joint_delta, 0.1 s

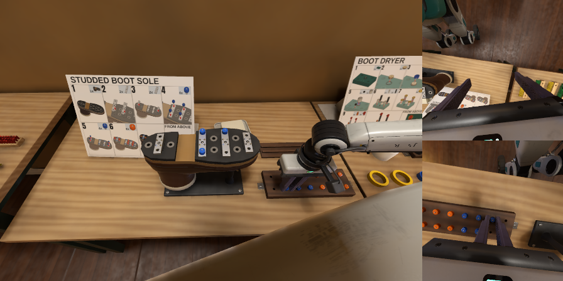R joints 74 81 -108 129 -115 66 -109, 288 -335 756, 0 0 -100, 29 96 0, 18. L joints -10 119 25 109 121 -93 29, 365 381 1088, 0 0 -100, 0 100 0, 128. Torso joints 343. Base. Head -18 52. Camera 141 -23 1305, 59 -19 -79, -31 -95 0

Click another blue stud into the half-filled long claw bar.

R500500500500500500500482 B500500500 E500500
